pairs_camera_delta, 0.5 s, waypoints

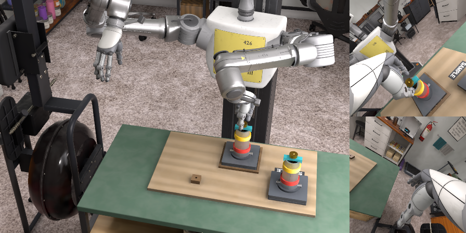R -218 -167 1813, 1 82 58, -40 53 -74, 104, tips 9 -10 133, 25 112 135, 7 113 135, -11 113 131. L 235 18 1703, 1 82 58, -48 51 -71, 25, tips 14 -22 134, 16 -79 135, 7 -47 80, -11 -44 71. Base. Camera 2029, -1 -82 -58

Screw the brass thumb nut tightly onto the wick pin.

R: position x=+0 y=+0 z=+0 thumb thumb_x=+0 thumb_y=+0 thumb_z=+0 index index_x=+0 index_y=+0 index_z=+0 | L: position x=-2 y=-17 z=-16 rotation rx=+0.0 ry=-12.7 rz=-8.6 grip=-1 thumb thumb_x=+0 thumb_y=+1 thumb_z=+0 index index_x=+0 index_y=+0 index_z=+0 middle middle_x=+0 middle_y=+0 middle_z=+0 ring ring_x=+0 ring_y=+0 ring_z=+0
